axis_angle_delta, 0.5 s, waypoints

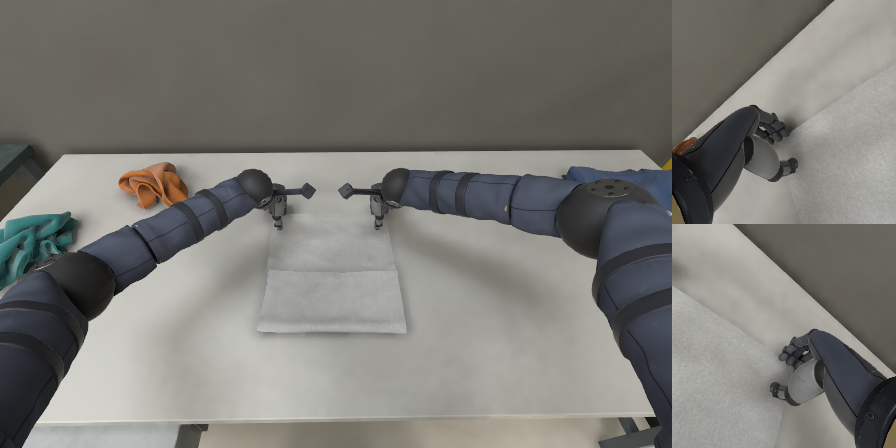R 689 -105 818, 0 1 -100, 100 1 0, 37, tips 15 21 124, 21 73 125, 4 73 125, -13 73 122, -27 75 109. L 688 143 817, 0 0 -100, -100 -2 0, 36, tips 15 -21 124, 21 -72 125, 4 -72 125, -13 -73 122, -27 -75 109. Base. Head 0 48. Camera 127 0 1417, 67 0 -74, 0 -100 0

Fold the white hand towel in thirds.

right position: 0.0 0.0 -0.5; rotation: -0.12 0.99 -0.04 0.1; gripper: 3.7; thumb: 0.0 0.0 0.0; index: 0.1 0.0 0.0; middle: 0.0 0.0 0.0; ring: 0.0 0.0 0.0; little: 0.0 0.0 0.0
left position: 0.0 0.1 -0.5; rotation: 0.12 0.99 0.06 0.2; gripper: 3.8; thumb: 0.0 0.0 0.0; index: 0.0 -0.1 0.0; middle: -0.1 -0.1 0.1; ring: 0.0 0.0 0.0; little: 0.0 0.0 0.0
